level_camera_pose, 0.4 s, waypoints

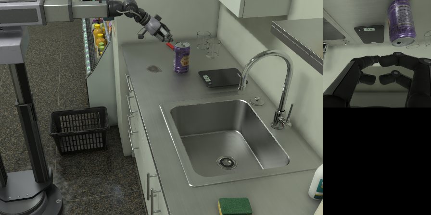R 53 686 1617, 75 65 11, -15 0 99, 0, tips 0 0 147, 18 11 108, -18 11 109, -18 -11 109. Camera 908, 1 56 83, 100 -1 0
R513672654575565511485500599000t500500500i500500500m500500500r500500500

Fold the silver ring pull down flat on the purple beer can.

R517671674575564518476500597000
